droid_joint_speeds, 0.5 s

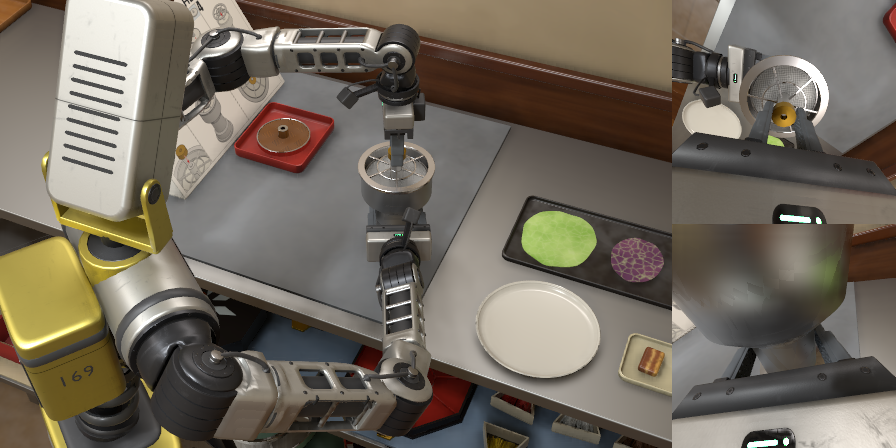R joints 58 10 -87 67 -137 -5 18, 552 159 82, 47 87 -17, 88 -47 0, 74. L joints 97 26 -87 67 -86 98 -166, 550 157 228, 0 0 -100, 47 88 0, 30. Torso joints 424. Base. Camera -73 -859 1250, 31 63 -71, 88 -47 -3

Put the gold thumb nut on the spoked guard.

[0.00, 0.00, 0.00, 0.00, 0.00, 0.00, 0.00, 0.41, 0.00, 0.00, 0.00, 0.00, 0.00, 0.00, -0.01, 0.58, 0.000, 0.000, 0.000, 0.000]
